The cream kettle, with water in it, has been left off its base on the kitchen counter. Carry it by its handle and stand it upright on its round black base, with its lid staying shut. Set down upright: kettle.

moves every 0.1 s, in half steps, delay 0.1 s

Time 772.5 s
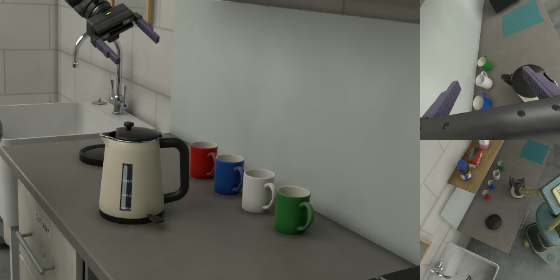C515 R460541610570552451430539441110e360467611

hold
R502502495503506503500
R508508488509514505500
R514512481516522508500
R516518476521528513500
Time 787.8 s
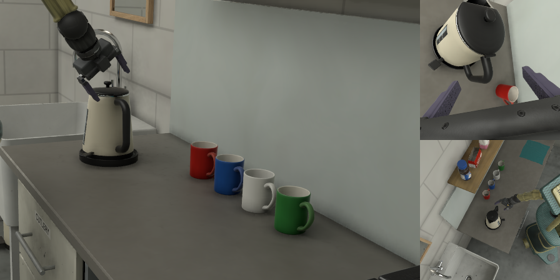C515 R435575676537575555564437544110e369472617

hold
hold
hold
R503500501
hold
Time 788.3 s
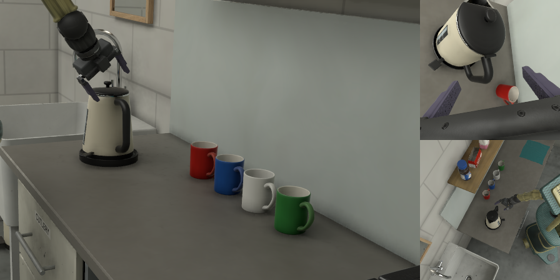C515 R435575676537575555564437545110e370472617

R502500499
hold
hold
hold
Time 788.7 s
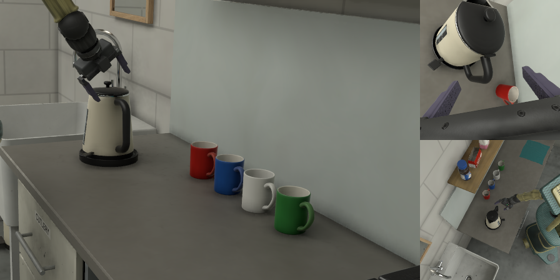C515 R435575676537575555564437545110e370472617

hold
hold
hold
hold
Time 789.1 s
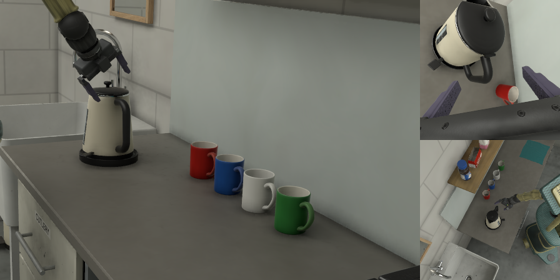C515 R435575676537575555564437545110e370472617

hold
hold
hold
hold
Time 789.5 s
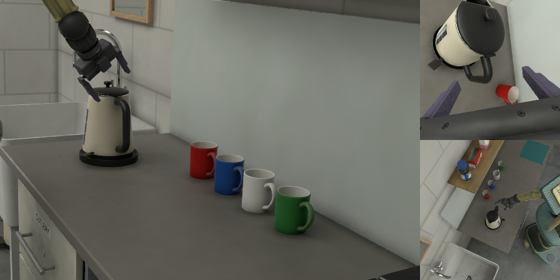C515 R435575676537575555564437545110e370472617

done
